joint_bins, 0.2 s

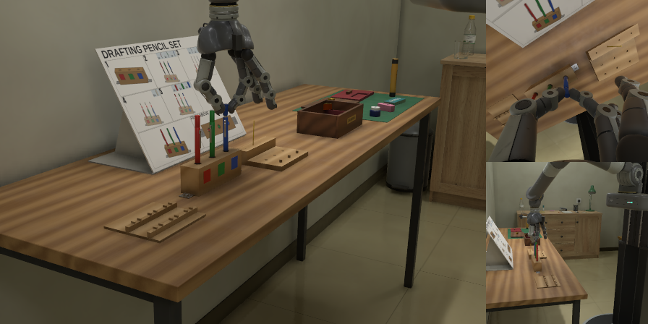R joints 4 69 -51 100 -96 -55 -105, 460 -380 163, -2 -5 -100, -85 -52 4, 4, tips 0 -15 175, 30 95 176, 0 12 178, -30 95 176. Torso joints 961. Base. Camera 361 893 417, 5 -96 -29, -100 -5 1

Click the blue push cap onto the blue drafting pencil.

129 130 130 127 129 130 127 0 128 128 128 128 128 128 128 128 128 128 128 128 128 128 128 128
